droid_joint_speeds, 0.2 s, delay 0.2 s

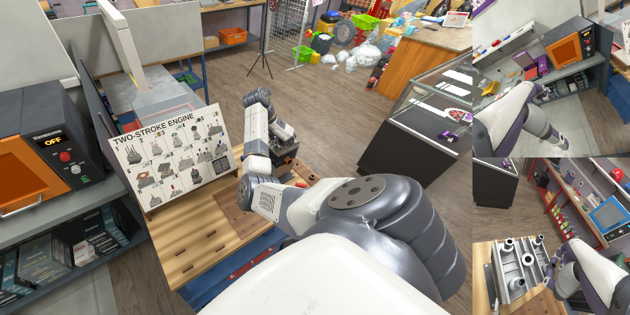R joints 38 12 43 72 -58 -112 91, 418 -596 242, 0 -2 -100, -88 -47 1, 1, tips 20 36 106, 18 59 108, 7 45 63, -10 43 56, -22 42 51. L joints -13 67 52 118 85 -95 16, 396 467 514, 0 -17 -98, -100 -1 0, 96, tips 15 12 123, 21 -106 124, 4 -106 125, -13 -107 122, -28 -104 102. Torso joints 906. Base. Head -44 47. Camera 108 -54 817, 49 -48 -73, -70 -72 0

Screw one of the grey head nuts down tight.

[-0.46, -0.10, -0.19, 0.68, 0.38, 0.40, -1.08, 0.92, -0.001, -0.033, 0.009, -0.007, 0.036, 0.005, 0.000, 0.000, 0.000, 0.000, 0.000, 0.000, 0.000, 0.000, 0.000, 0.00, -0.02, 0.02, -0.01, 0.00, -0.01, -0.02, 0.00, 0.000, 0.000, 0.000, 0.000, 0.000, 0.000, 0.000, 0.000, 0.000, 0.000, 0.000, 0.000, 0.000, 0.000, 0.000, 0.000, 0.000, 0.000, 0.00, 0.00, 0.00]
